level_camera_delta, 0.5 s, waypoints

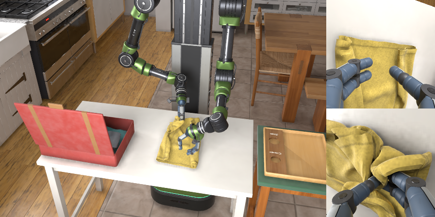R 90 1196 1649, 0 88 -47, -1 47 88, 0, tips 0 -4 145, 12 3 146, -12 4 148. L 94 1149 1334, -40 92 0, -89 -39 22, 27, tips 0 23 146, 12 -21 147, -12 -21 147. Base. Camera 1232, -1 56 83, 100 1 0

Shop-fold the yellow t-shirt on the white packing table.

R500500500500500500500t500531479i500476486m500472484 L529475496495498471499t500500500i500500500m500499500 B500500500
